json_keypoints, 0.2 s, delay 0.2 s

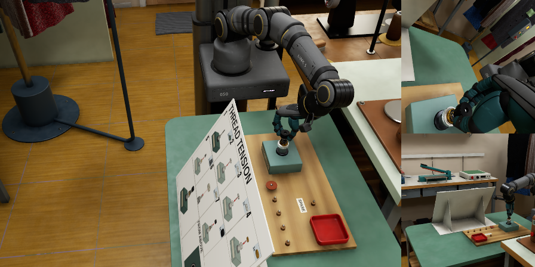R 511 68 116, -1 1 -100, -83 -55 0, 18, tips 12 23 104, 20 53 105, 5 54 105. Base. Camera 1277 -230 840, -74 7 -67, 11 99 -2
{"arm": {"points": [511.5, 67.0, 236.4, 526.5, 78.3, 116.4, 494.8, 57.3, 116.4], "thumb": [12.5, 22.9, 104.4], "index": [19.6, 53.5, 105.1], "middle": [5.0, 53.6, 105.4]}, "base": [0.0, 0.0, 0.000]}

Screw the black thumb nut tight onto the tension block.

{"arm": {"points": [511.9, 67.6, 237.8, 525.7, 79.5, 117.8, 496.3, 57.3, 117.9], "thumb": [12.4, 21.9, 104.4], "index": [19.6, 54.5, 105.1], "middle": [5.0, 54.7, 105.5]}, "base": [-0.1, 0.1, 0.000]}
